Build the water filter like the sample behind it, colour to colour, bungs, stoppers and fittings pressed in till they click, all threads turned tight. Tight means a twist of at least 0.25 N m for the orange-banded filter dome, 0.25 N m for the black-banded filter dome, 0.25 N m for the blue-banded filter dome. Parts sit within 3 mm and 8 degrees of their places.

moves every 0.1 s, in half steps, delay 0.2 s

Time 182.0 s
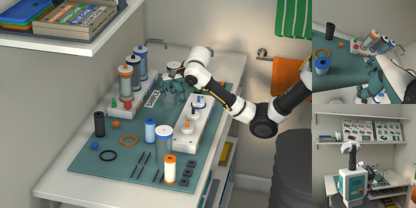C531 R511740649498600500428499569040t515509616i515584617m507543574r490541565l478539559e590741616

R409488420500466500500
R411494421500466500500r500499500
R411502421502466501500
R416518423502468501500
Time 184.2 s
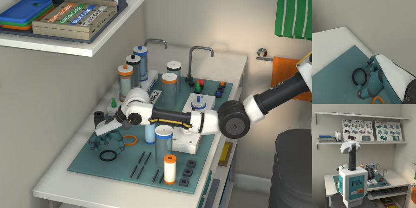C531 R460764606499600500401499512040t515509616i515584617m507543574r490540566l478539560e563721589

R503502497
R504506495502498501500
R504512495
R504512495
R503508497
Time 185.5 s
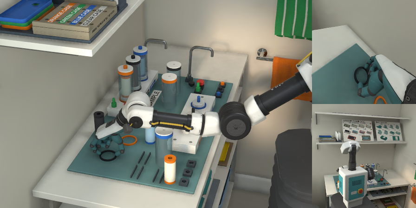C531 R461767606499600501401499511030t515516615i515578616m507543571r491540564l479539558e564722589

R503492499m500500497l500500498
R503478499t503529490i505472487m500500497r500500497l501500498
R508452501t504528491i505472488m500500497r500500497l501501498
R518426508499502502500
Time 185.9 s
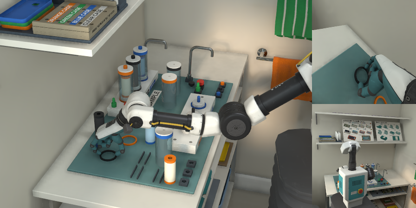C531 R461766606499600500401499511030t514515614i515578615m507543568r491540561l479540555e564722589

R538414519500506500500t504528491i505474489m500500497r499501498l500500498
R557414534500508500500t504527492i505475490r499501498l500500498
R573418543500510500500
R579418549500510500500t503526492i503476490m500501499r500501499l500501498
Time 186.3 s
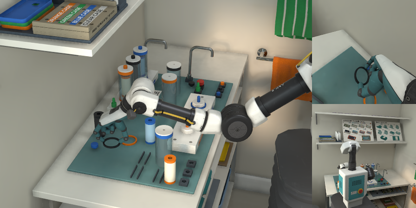C531 R467751610498600500401498514031t515515614i516578615m507543565r490540558l479540553e566725590

R582424548498510499500t503525493m500501499
R583430550499510497500i503477491r500501499l500501499
R590450553499512497500t503524493m500501499r500501499
R595470558499512497500
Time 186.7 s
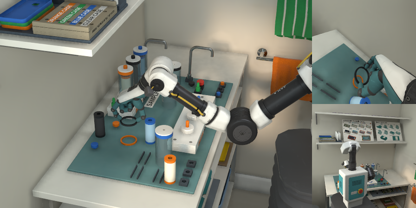C531 R483736620498600500402498521031t515515614i515578615m507544563r490541557l479541551e571731596

R601490563498514499500
R601496563500514500500
R603502564500514500500
R601508563500514500500
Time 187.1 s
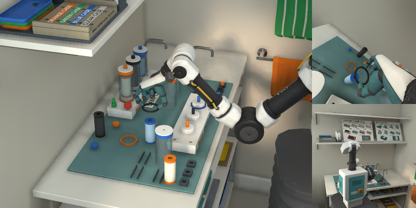C531 R502733632498600499405498530031t515515614i516578615m507545563r490542556l478541551e582738608

R598512561498512499500
R589512555498510499500
R581510549499510497500t504523494i503478492r499501500
R566512538501510498500
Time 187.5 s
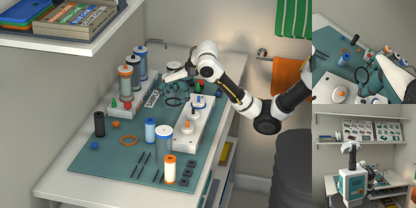C531 R521736645497600499408498538031t515515614i516578615m507545563r490542556l478541551e605741632

R552512530500508500500
R544514524
R534532517498504499500
R522558510
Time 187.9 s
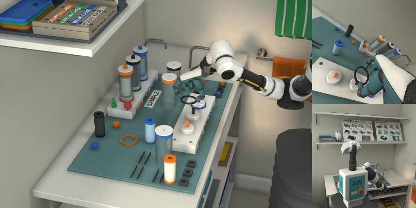C531 R533739652498600500410498543032t516515614i517578615m507545563r490543556l478542551e628727654

R508564501
R501548498
R499526497
hold
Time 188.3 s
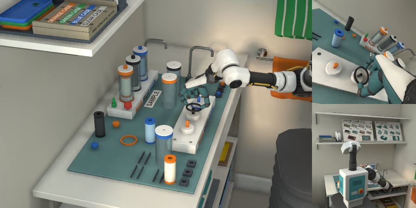C531 R536749653498600499410499544032t516515614i517578615m507545563r490543556l478542551e635725656

hold
hold
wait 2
R495496496
hold
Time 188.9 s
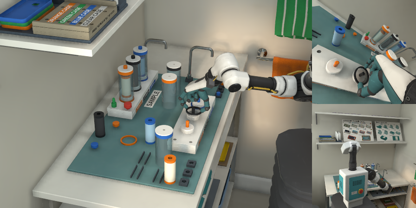C531 R536751654498600499410499544032t516515614i517578615m507545563r490543556l478542551e636728653

hold
hold
hold
R501498498503500499500
R499500497
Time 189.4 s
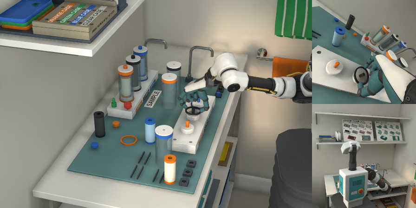C531 R536751653498600499410499544032t516515614i517578615m507545563r490543556l478542551e635729652

R499502497505500498500
R500504496505500498500
R499506497t504524493i502478491
R499508497
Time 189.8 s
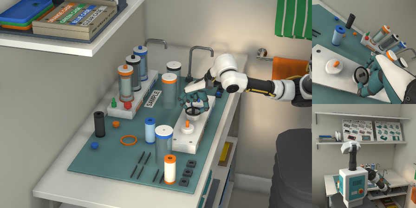C531 R536752653499600502410499544032t516515614i517578615m507545563r490543556l478542551e633733649

R499510497
R501510498
R501510498
R499508497t502523493i504479492
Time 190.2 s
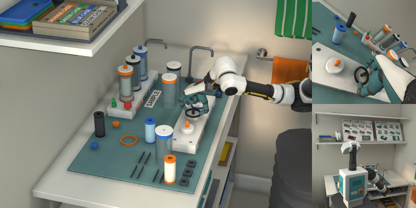C531 R536754653500600502410499544032t517515614i515578615m507545563r490543556l478542551e633735647

R499508497
R499508497t501523494
R501508498t501522494i503479492
R501508498
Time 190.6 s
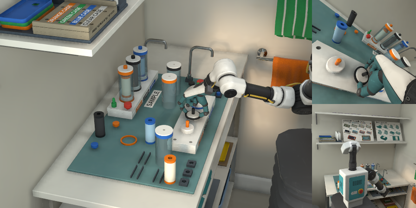C531 R536757654500600502410499544032t517515614i516578615m507545563r490543556l478542551e634736645

hold
R499502497
hold
hold
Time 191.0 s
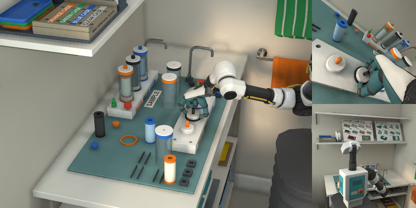C531 R536758654499600502410499544032t517515614i515578615m507545563r490543556l478542551e634737644

Rt501518496i503483494
Rt500508499i501492498
R501498498t500499501i500501501
R501490498t500498503i500501503
R500478496
R489456491502494501500t500498503i500501501m500500501r500500501l500500501
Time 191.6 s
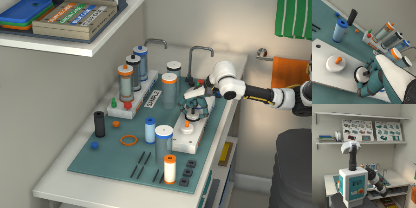C531 R536758654500600502410499544032t517515614i515579615m507545563r490543556l478542551e634737645

R475440482502488501500t499497501i500503500m500499505r500499502l500500503
R453440468500476500500t499497500i500504500m500499506r500498506l500499503
R432452452498466499500t499497499i500504500m500500506r500499504l501498505
R416460443500458500500m500500506l500499503
